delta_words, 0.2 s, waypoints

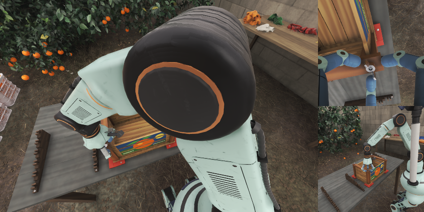R -232 539 197, 0 100 0, -44 0 -90, 38, tips 0 -27 132, 23 13 133, -23 14 133. Base. Head -18 52. Camera 721, 0 79 62, 100 0 0

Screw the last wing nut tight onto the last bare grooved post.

R right 0 ccw 27 close 1t500499500i500500500m500500500 B500500500 E500500
